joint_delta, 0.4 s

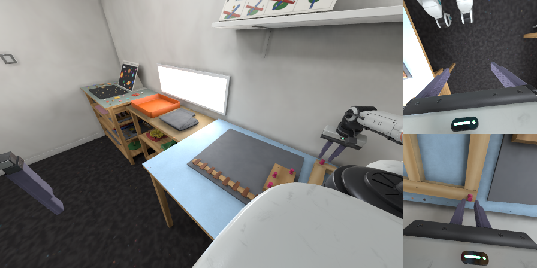R joints 90 119 -104 57 -88 68 -154, 36 -846 874, 1 -20 -98, 100 4 0, 27. L joints 111 31 -88 99 -70 100 -110, 426 113 1087, 0 0 -100, 0 100 0, 128. Torso joints 365. Base. Head -45 35. Camera 132 -62 1352, 58 -58 -57, -71 -71 0

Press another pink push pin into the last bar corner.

R467542570650484586599505 L497501498503497496501500 T503 B500500500 E500500
